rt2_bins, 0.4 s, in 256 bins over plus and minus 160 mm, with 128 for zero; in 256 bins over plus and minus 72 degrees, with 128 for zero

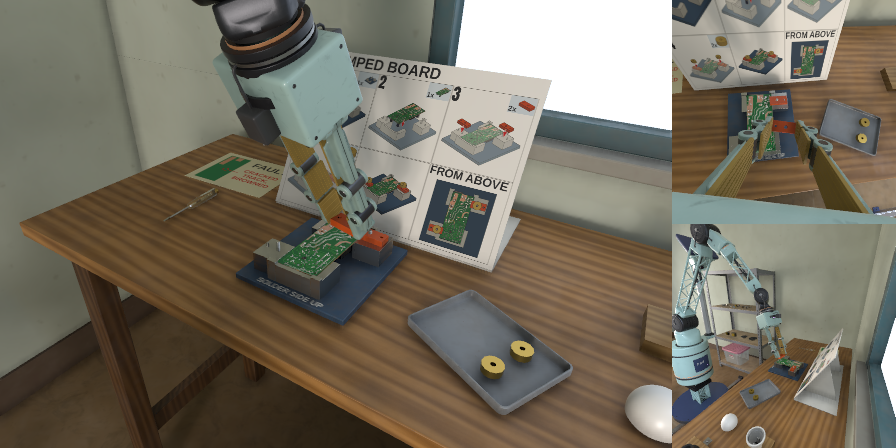R 853 60 135, 41 -10 -91, -23 -97 0, 45. Camera 388 -218 440, 73 45 -51, 54 -84 1

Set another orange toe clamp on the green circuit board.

0 113 199 110 127 131 146 198
